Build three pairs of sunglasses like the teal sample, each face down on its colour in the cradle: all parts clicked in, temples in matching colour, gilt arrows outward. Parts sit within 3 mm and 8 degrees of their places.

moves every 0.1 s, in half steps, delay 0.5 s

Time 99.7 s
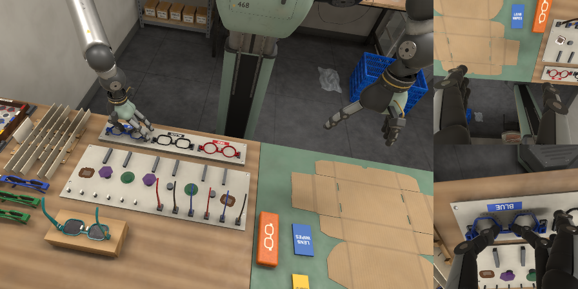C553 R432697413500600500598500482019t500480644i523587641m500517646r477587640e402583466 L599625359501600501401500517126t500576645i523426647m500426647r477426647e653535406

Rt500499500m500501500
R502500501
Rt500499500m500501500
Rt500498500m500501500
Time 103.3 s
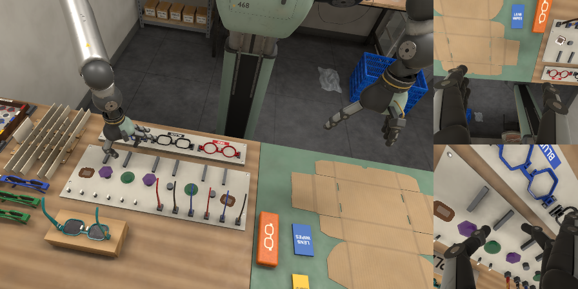C553 R437693385503600500574498567054t500463645i523600631m500535647r477602629e410581443 L599625359501600501401500517126t500576645i523426647m500426647r477426647e653535407

R508500464499466502500
R508500464499464502500
R507500471499466502500
R505500476499470502500
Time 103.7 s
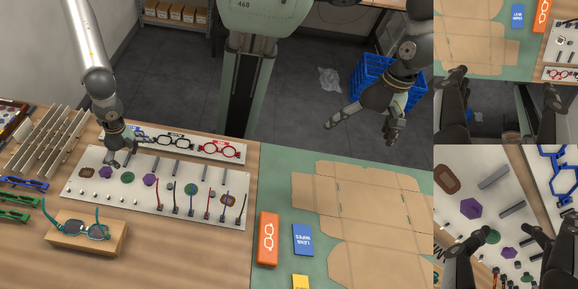C553 R439694376502600500551499586054t500463645i523600631m500535647r477602629e415580435 L599625359501600501401500517126t500576645i523426647m500426647r477426647e653535406

R504508480500478500500
R505516483500486500500
R502512491
hold
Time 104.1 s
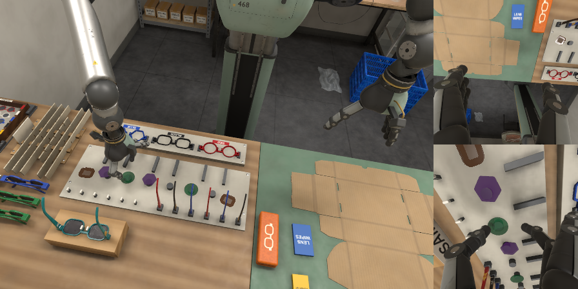C553 R440694369501600500529500596054t500463645i523600631m500535647r477602629e420580428 L599625359501600501401500517126t500576645i523426647m500426647r477426647e653535406

hold
R500498503
hold
hold
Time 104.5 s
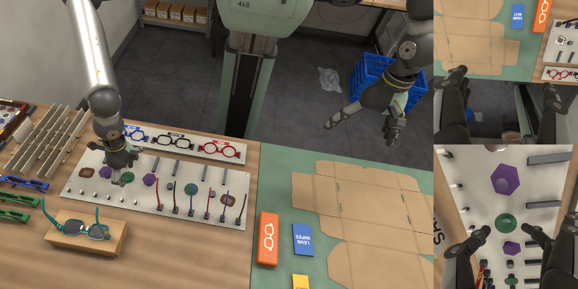C553 R441697365501600500518500598054t500463645i523600631m500535647r477602629e423581424 L599625359501600501401500517126t500576645i523426647m500426647r477426647e653535406

R502506504
R500514506
R500516506
R500514503
R500508503
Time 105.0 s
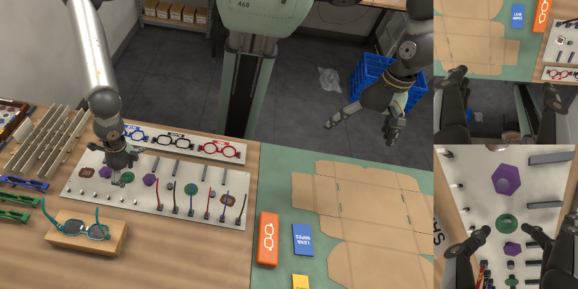C553 R441697365501600500518500598054t500463645i523600631m500535647r477602629e423581424 L599625359501600501401500517126t500576645i523426647m500426647r477426647e653535407

hold
hold
Rt500502500i500502498m500498500
R502498501t500505500m500495500
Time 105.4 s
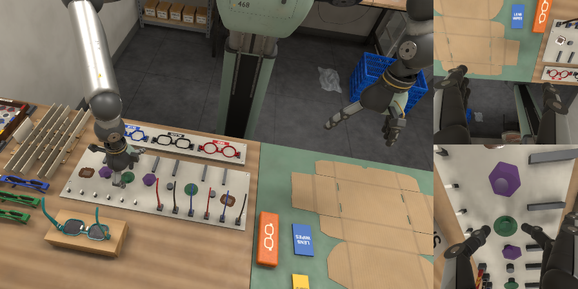C553 R441700365501600500518500598054t500463645i523600631m500535647r477602629e424583424 L599625359501600501401500517126t500576645i523426647m500426647r477426647e653535406

R502500501
Rt500505500m500495500
Rt500505500m500495500
Rt500505500m500495500
Rt500501500m500498500
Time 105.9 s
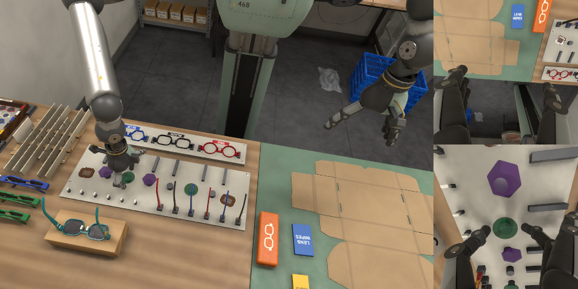C553 R441701366501600500518500598052t500465645i523600632m500534647r477602629e424583424 L599625359501600501401500517126t500576645i523426647m500426647r477426647e653535406

Rt500503499i500501499m500495499r500498501
Ri500499501r500496503
Rt500504499i500498501m500493498r500496503
Ri500498501m500494499r500494505
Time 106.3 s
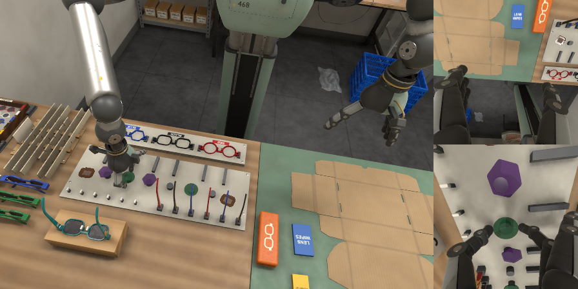C553 R441701365501600500518500598043t500469645i523600632m500530647r477602629e424583424 L599625359501600501401500517126t500576645i523426647m500426647r477426647e653535406

hold
Ri500495503r500494504
hold
R500496503
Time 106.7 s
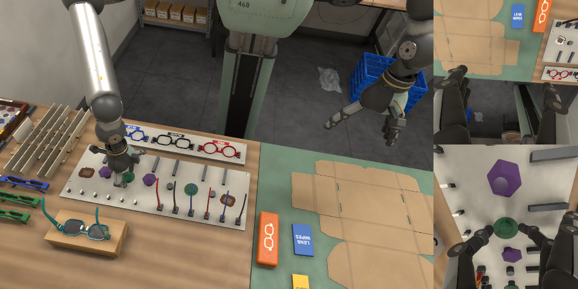C553 R441701365501600500518500598042t500469645i523598633m500529647r477599632e424583424 L599625359501600501401500517126t500576645i523426647m500426647r477426647e653535406

R503482503i500498502r500499501
R510468506
R535468520e497478500
R563474534 Le495502496
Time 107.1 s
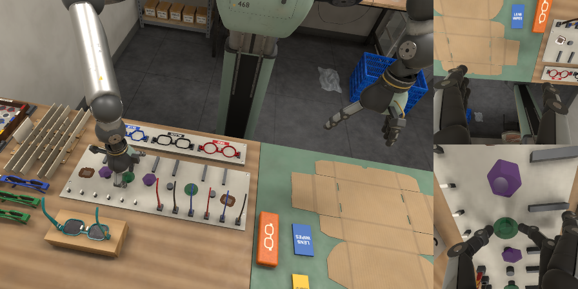C553 R441701365501600500518500598042t500469645i523593636m500529647r477592637e424583424 L599625359501600501401500517126t500576645i523426647m500426647r477426647e653535406

R581486541
R587496544e511500488 Le494504498
R591498545
R590500546
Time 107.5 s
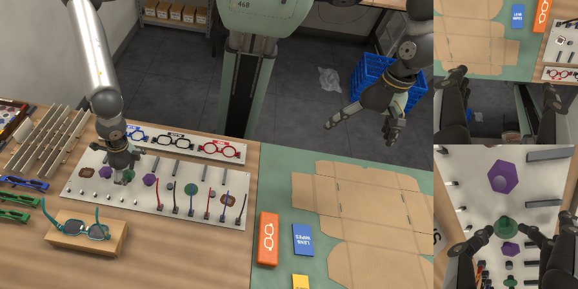C553 R446695368501600500518500598042t500469645i523592638m500529647r477591638e423580425 L599625359501600501401500517126t500576645i523426647m500426647r477426647e653534406

R590500546
R590500546
R590500546
R587500547
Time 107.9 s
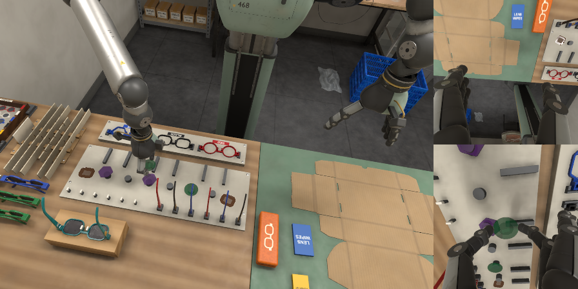C553 R465694378501600500518500598042t500469645i523591638m500529647r477591638e424579424 L599625359501600501401500517126t500576645i523426647m500426647r477426647e653535407

R588498545e550510461
R590500546e555506458
R584500544e554512462
R575502539
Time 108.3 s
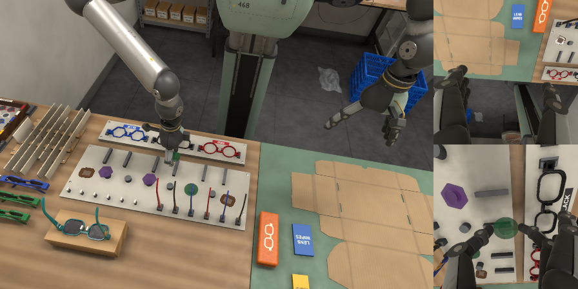C553 R483695387501600500518500598042t500469645i523591638m500529647r477591638e429582419 L599625359501600501401500517126t500576645i523426647m500426647r477426647e653535407

R554508529
R528514517
R509512508
hold
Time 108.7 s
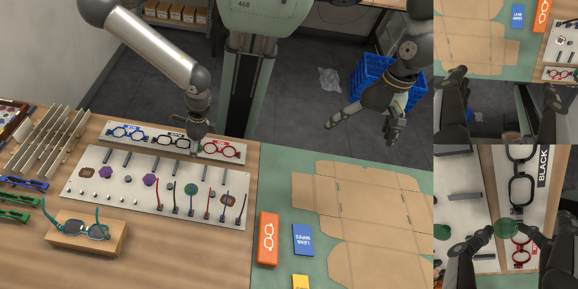C553 R502695396501600500519500598042t500469645i523591638m500529647r477591638e440584411 L600625359501600501401500517126t500576645i523426647m500426647r477426647e653535406

hold
hold
R500498503
hold
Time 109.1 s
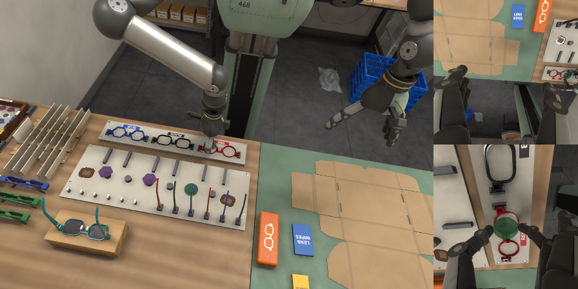C553 R510697400501600500519499598042t500469645i523591638m500529647r477591638e446587407 L600625359500600501401500517126t500576645i523426647m500426647r477426647e653535406

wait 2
R499498502502500501500
R499500502
R499506502
R499512502501500498500t500503500m500495499
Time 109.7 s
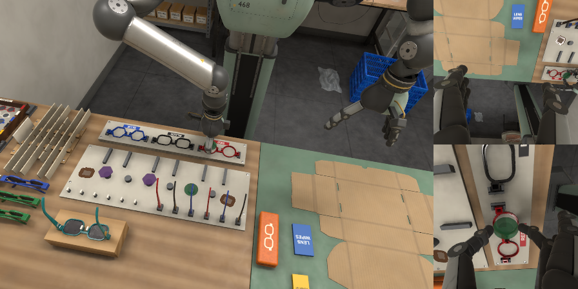C553 R510697400501600500518499598042t500469645i523591638m500529647r477591638e446587407 L600625359500600501401500517126t500576645i523426647m500426647r477426647e653535407

R499510502t500501500m500498500
Rt500499500m500501500
hold
Rt500499500m500501500
Rt500499500m500501500
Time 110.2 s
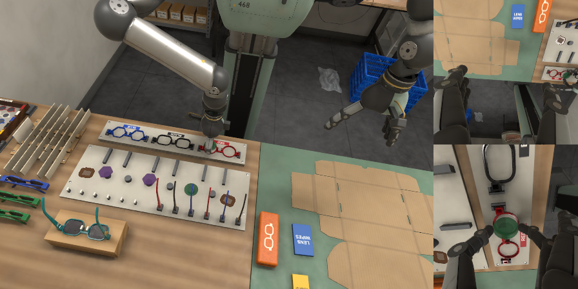C553 R510699400501600502518498598042t500469645i523591638m500529647r477591638e446588407 L600625359500600501401500517126t500576645i523426647m500426647r477426647e653535407

Rt500497500m500504500
Rt500496500m500505500
Ri500501499m500504500r500501499
Ri500506496m500501500r500506496
R500496506i500508494r500509494
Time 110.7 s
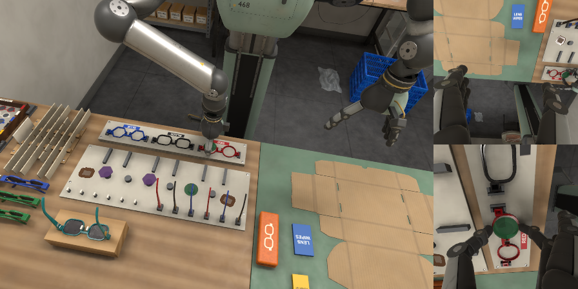C553 R510699400501600502518498598046t500468645i523591638m500531647r477591638e446589407 L600625359500600501401500517126t500576645i523426647m500426647r477426647e653535407

R502490515i500508493r500508494
R505484528i500505496r500505496
R506488542r500504497
R508498549
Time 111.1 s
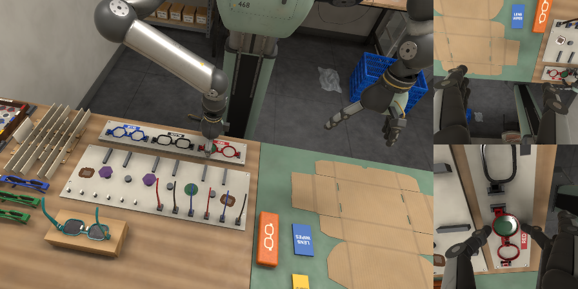C553 R510699400501600502519498598053t500465645i523593637m500535647r477593637e446589407 L600625359501600501401500517126t500576645i523426647m500426647r477426647e653535407

R505512536i500504496
R501520514
R499524504
R499526504i500503498
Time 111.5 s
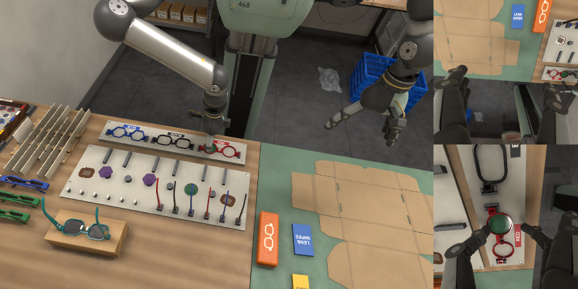C553 R511697407501600502518498598053t500464645i523600632m500534647r477601631e446588407 L600625359500600501401500517126t500576645i523426647m500426647r477426647e653535407

R499524504
Ri500503497
Rt500497502
hold
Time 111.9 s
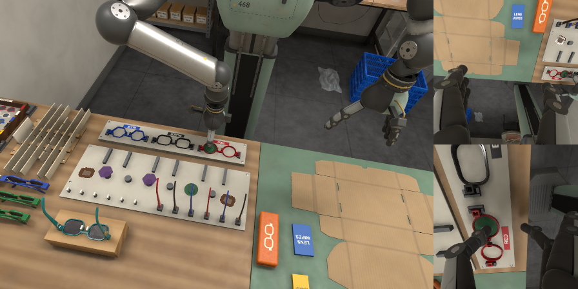C553 R511699410501600500519500598052t500465644i523599632m500534647r477602629e446591407 L600625359500600501401500517126t500576645i523426647m500426647r477426647e653535406

R499518507508498499500t500496503
R499502507
R499482502t500494503m500501500
R491464476e493462499
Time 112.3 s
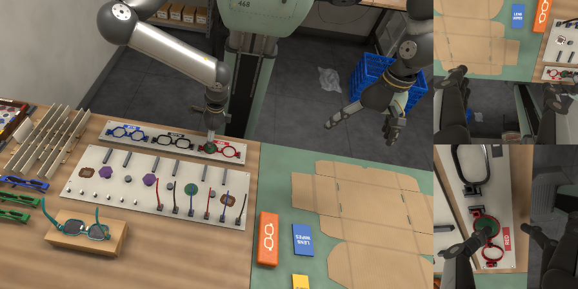C553 R511699409500600498519502598051t500466643i523602629m500534647r477602629e447591407 L600625359500600501401500517126t500576645i523426647m500426647r477426647e653535406

R482454450t500499500e487454502
R474470427t500501499
R468492409t500502499
R465504400500500500500
